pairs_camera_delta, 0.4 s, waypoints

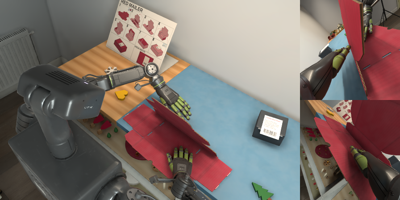R 107 303 1196, -2 49 87, 15 -86 49, 29, tips 55 104 74, 25 142 99, 4 154 102, -18 144 98, -40 124 85. L 91 65 1334, 14 79 60, -70 -35 63, 30, tips 58 -103 74, 27 -144 97, 5 -153 102, -17 -145 97, -40 -123 85. Base. Camera 1893, 0 -70 -72

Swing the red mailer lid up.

R: position x=-1 y=+12 z=+4 rotation rx=-3.5 ry=-0.7 rz=+1.0 grip=-15 thumb thumb_x=+0 thumb_y=+0 thumb_z=+0 index index_x=+1 index_y=+1 index_z=-3 middle middle_x=+1 middle_y=-12 middle_z=+12 ring ring_x=+1 ring_y=-8 ring_z=+9 little little_x=+0 little_y=+0 little_z=+0 | L: position x=+46 y=-19 z=+30 rotation rx=-4.6 ry=-1.9 rz=-10.4 grip=+1 thumb thumb_x=+0 thumb_y=+0 thumb_z=+2 index index_x=+0 index_y=+0 index_z=+0 middle middle_x=+0 middle_y=+0 middle_z=+0 little little_x=+0 little_y=+0 little_z=+0 | base forward=+0 left=+0 turn_left=+0.0
